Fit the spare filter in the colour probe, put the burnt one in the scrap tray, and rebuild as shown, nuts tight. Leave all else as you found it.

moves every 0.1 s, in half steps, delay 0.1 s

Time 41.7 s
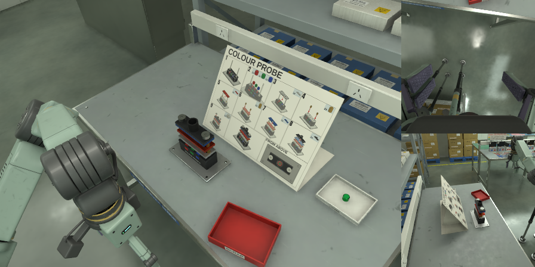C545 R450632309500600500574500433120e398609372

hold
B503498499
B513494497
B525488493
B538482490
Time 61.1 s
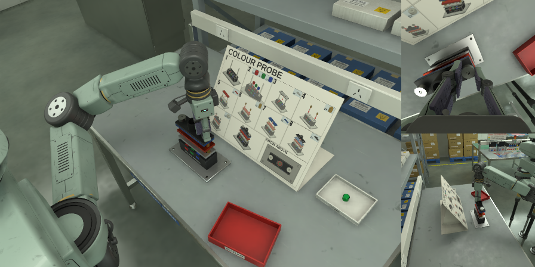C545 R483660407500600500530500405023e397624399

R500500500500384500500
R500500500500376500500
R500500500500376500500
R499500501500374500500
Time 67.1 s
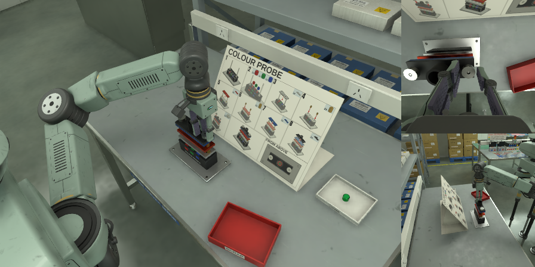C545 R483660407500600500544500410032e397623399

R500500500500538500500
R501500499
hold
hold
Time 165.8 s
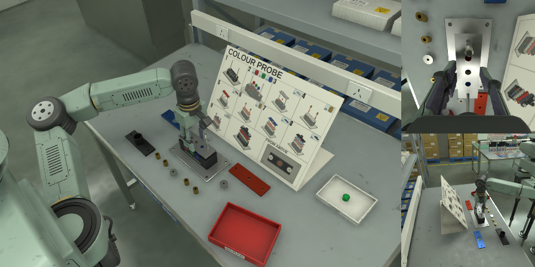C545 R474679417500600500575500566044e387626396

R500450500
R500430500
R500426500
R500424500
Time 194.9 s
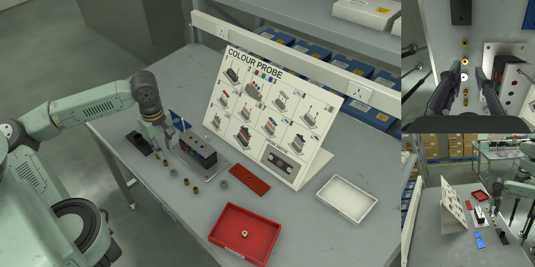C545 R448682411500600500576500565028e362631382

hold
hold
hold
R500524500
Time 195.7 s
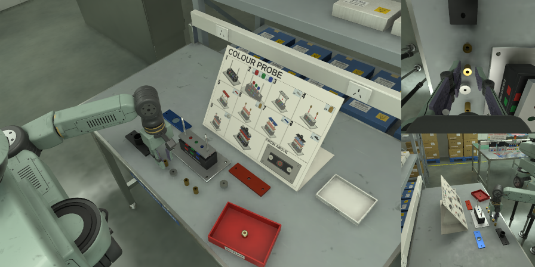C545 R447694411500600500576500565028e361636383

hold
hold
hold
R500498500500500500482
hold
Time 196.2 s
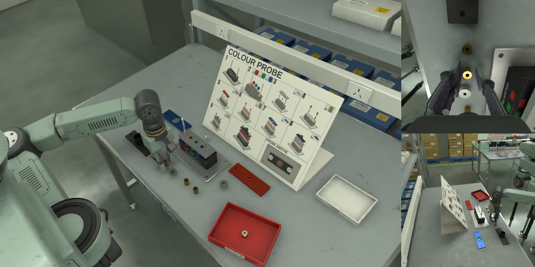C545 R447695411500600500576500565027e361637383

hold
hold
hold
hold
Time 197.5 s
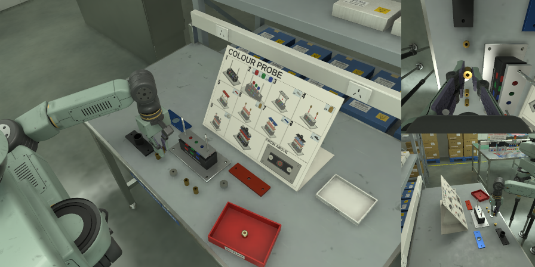C545 R448673413500600500576500565013e365625383

R543408539
R554428548
R563448553
R557478550
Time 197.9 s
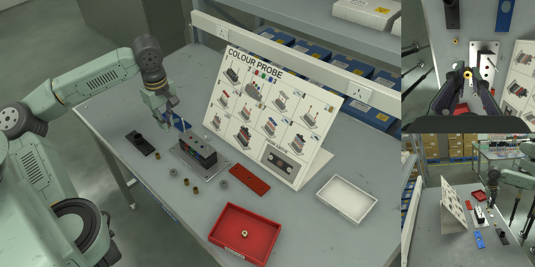C545 R458656421500600499576500565013e379617389

R541506538
R524520524
hold
hold
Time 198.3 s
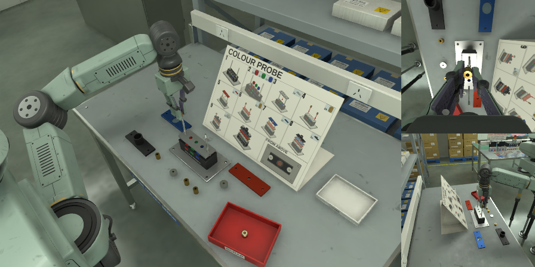C545 R465656428500600499576500565013e385617393

hold
hold
R500504500
R500508500
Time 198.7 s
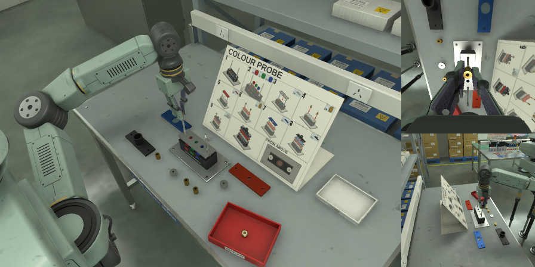C545 R465656428500600500576500565013e385618393

R500510500
R500512500
R500512500
R500512500
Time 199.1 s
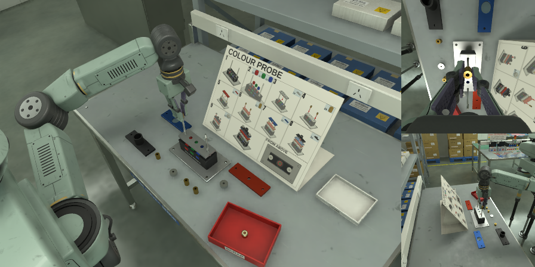C545 R465659428500600500576500565013e385619393

R500512500
R500512500
R500510500
R500506500
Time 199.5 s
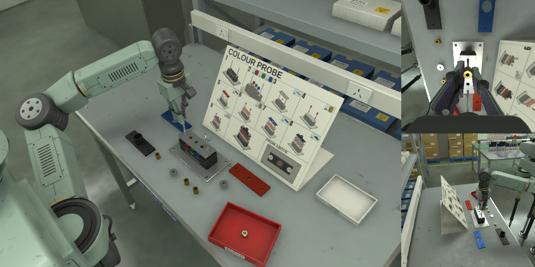C545 R465661428500600500576500565013e384620393

hold
hold
R500520500
R500542500
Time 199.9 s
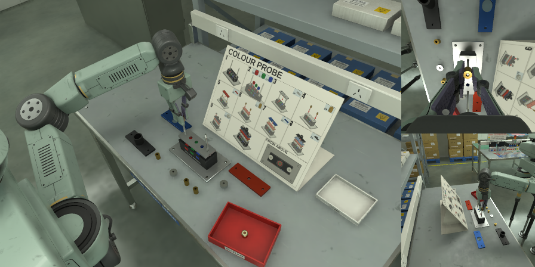C545 R465662428500600500576500565013e384621393

R499556501
R500556500
R500548500
R500536500
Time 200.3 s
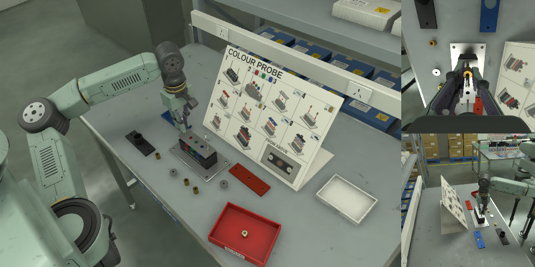C545 R465672428500600500576500565013e383625394

R500520500
R500508500500500500514
hold
R500502500
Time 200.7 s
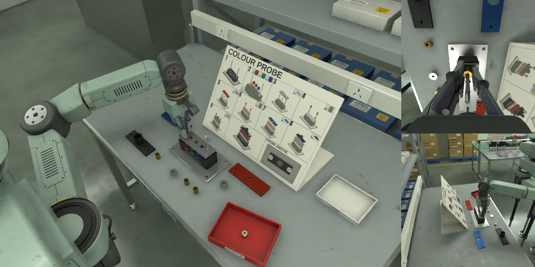C545 R465677428500600500576500565015e382627395

hold
hold
hold
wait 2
R500472500
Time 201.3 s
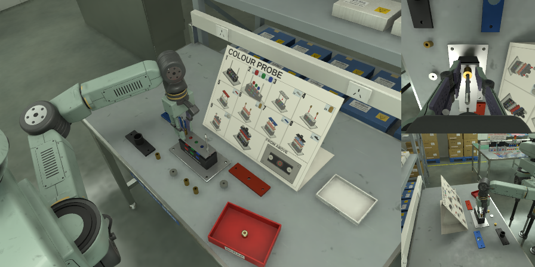C545 R465677428500600500576500565027e382627395

R500442500
R501416496
R501406490
R500410472
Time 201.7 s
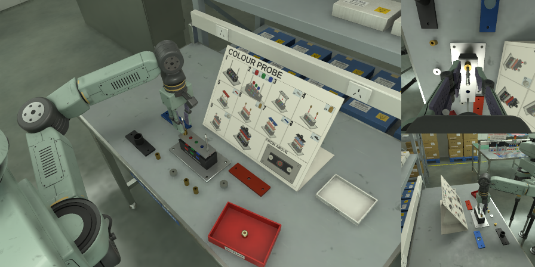C545 R465664428500600500576500565027e384620393

R497434452
R498472428e480472478
R499510415
R499540412
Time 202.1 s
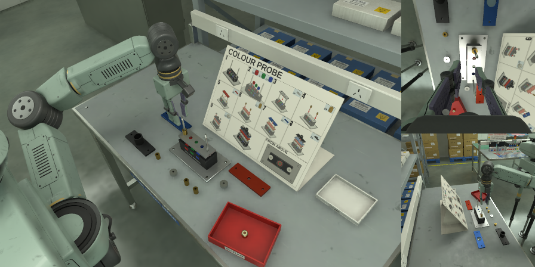C545 R465653416500600500576500565027e381614389

R499560415
R498574422
R498582431
R498586442
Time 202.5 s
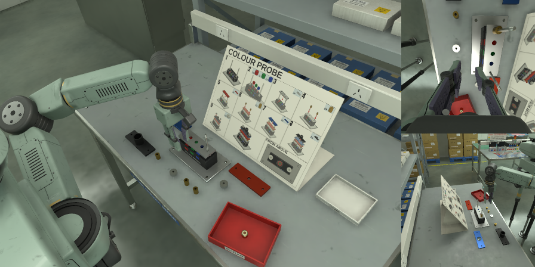C545 R465666399500600501576500565027e376618388

R500584455
R500574469
R500556483
R500530494
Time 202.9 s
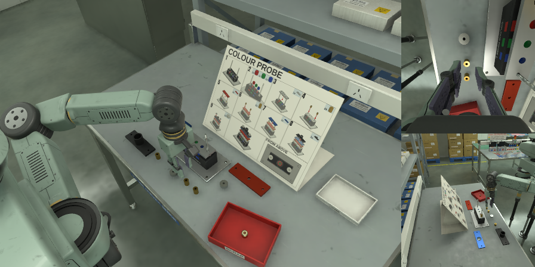C545 R465682391500600500576500566027e375624389

hold
R500500500
hold
R500504500
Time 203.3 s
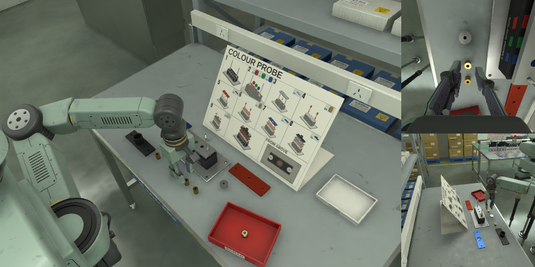C545 R465685391500600500576500565027e374625390

R500524500
R501546499
R501552499
R500544500
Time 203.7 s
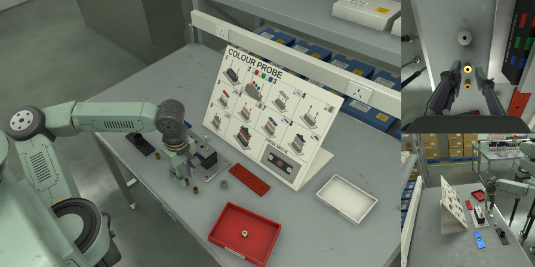C545 R465692390500600500576500565027e375628391

R500522500
hold
R500500500
hold
R500500500500500500482
hold
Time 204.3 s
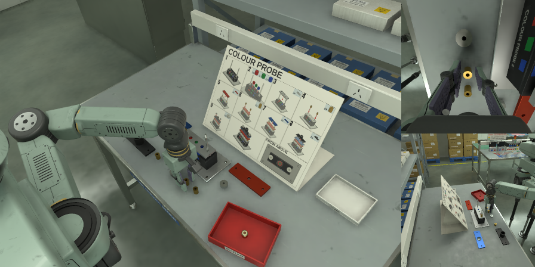C545 R465695390500600500576500565027e375629391

hold
hold
hold
hold
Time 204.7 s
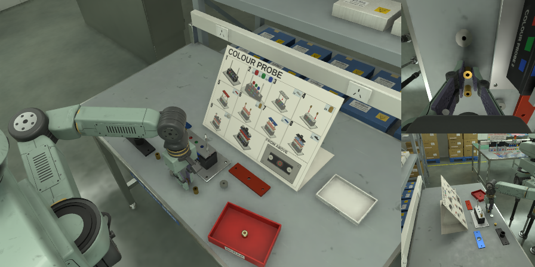C545 R465695390500600500576500565014e375629391

R500496500
R500472500
R500442503
R504416504
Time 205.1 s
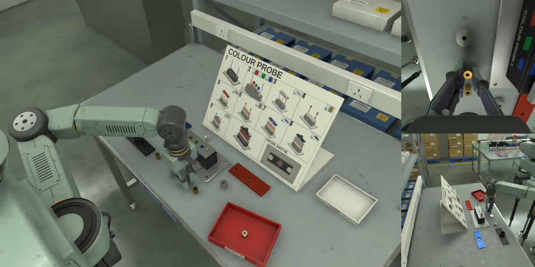C545 R465693390500600500576500565013e375628391

R511402508500500500500
R519398515
R527400524
R538408532
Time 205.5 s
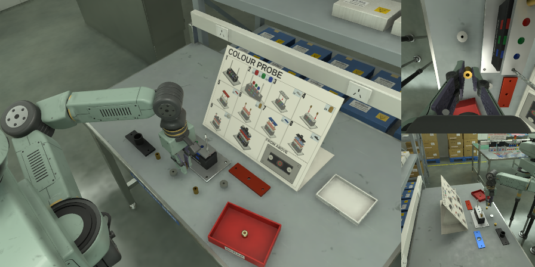C545 R468671393500600500576500566013e378618389

R550416541
R558436549
R561456552
R550488541
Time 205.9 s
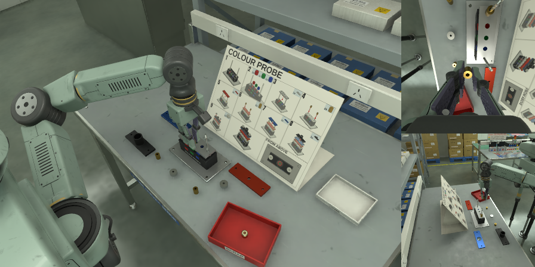C545 R478655402500600499576501565013e392612393

R533512527
R516516513
hold
hold
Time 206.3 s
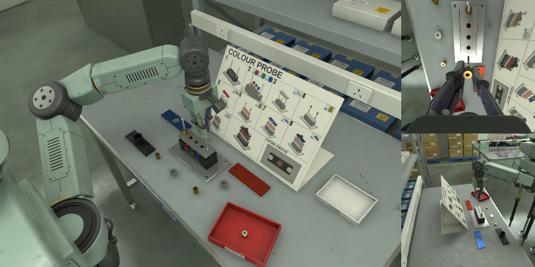C545 R484656407500600500576500565013e396612395

hold
R499502501
R499508501
R500512500
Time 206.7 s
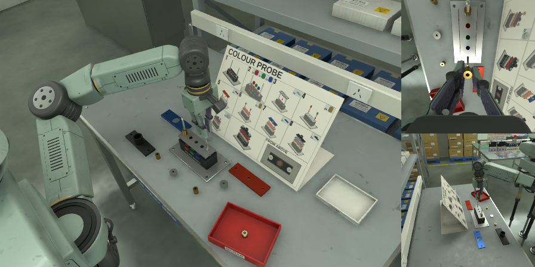C545 R484657407500600500576500565013e396613395

R500512500
R500512500
R500512500
R500512500
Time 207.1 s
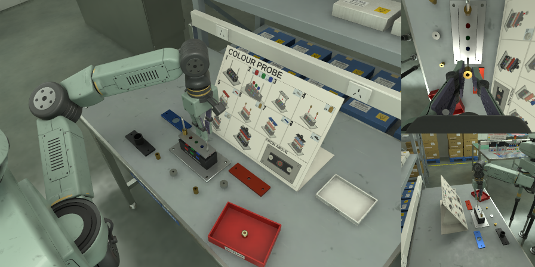C545 R484659407500600500576500565013e396614395

R500512500
R500512500
hold
hold
